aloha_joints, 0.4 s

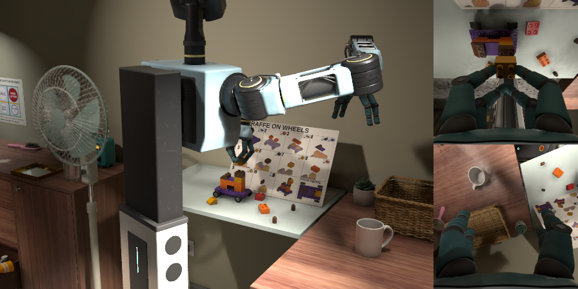R joints 113 52 -99 94 -76 98 132, 491 -256 388, 0 0 -100, 0 100 0, 112, tips 19 -66 131, 19 66 131, -19 66 131, -19 -66 131. L joints 86 52 -105 106 -84 77 -19, 398 191 163, -23 -8 -97, 31 -95 0, 25, tips 19 20 130, 19 -21 131, -19 -4 130, -19 5 130. Torso joints 763. Base. Camera -842 -1188 721, 61 75 -26, 77 -64 0
[1.502, 0.900, -1.839, 1.853, -1.465, 1.342, -0.336, 0.22, 0.019, 0.020, 0.130, 0.019, -0.021, 0.131, -0.019, -0.004, 0.130, -0.019, 0.005, 0.130, 1.966, 0.914, -1.727, 1.647, -1.320, 1.710, 2.303, 1.00, 0.019, -0.066, 0.131, 0.019, 0.066, 0.131, -0.019, 0.066, 0.131, -0.019, -0.066, 0.131, 0.763, 0.000, 0.000, 0.000]

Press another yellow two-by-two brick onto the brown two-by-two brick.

[1.485, 0.872, -1.853, 1.834, -1.488, 1.337, -0.337, 0.09, 0.019, -0.005, 0.118, 0.019, 0.018, 0.108, -0.019, 0.029, 0.103, -0.019, -0.029, 0.103, 1.966, 0.914, -1.727, 1.647, -1.320, 1.710, 2.302, 1.00, 0.019, -0.066, 0.131, 0.019, 0.066, 0.131, -0.019, 0.066, 0.131, -0.019, -0.066, 0.131, 0.763, 0.000, 0.000, 0.000]
